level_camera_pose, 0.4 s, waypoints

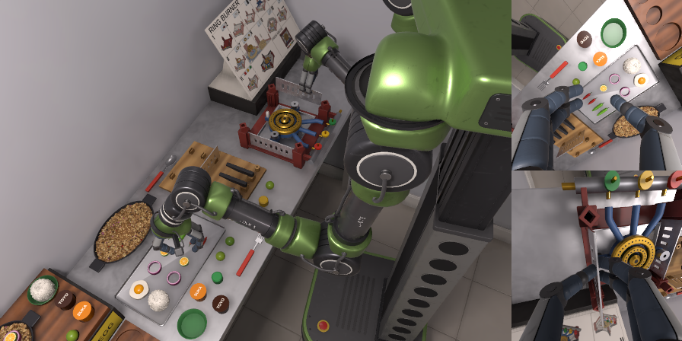R 88 1016 1093, -17 98 -13, -46 -19 -87, 0, tips 0 -6 144, 12 7 146, -12 6 146. L -268 938 472, 0 100 0, -96 0 -26, 39, tips 0 28 145, 12 -28 146, -12 -27 147. Base. Camera 2011, -7 80 59, 100 9 0
R522754523483598487454481413000t500500500i500500500m500500500 L433734368500600500404500474039t500500500i500500500m500500500 B500500500

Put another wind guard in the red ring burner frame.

R522755523484598487454481413000t500531478i500472482m500468479 L433735368500600500404500474039
